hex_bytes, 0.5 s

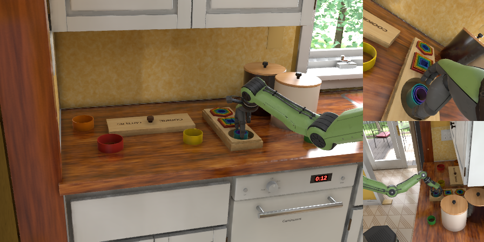R 238 660 1472, 0 100 0, -1 0 100, 63, tips 15 8 125, 24 85 126, 6 86 126, -10 40 65. Base. Camera 710, 1 39 92, 100 -2 0

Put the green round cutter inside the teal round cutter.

7417F16617FC7FA8E658B800800800800800800800800800800800800800800800
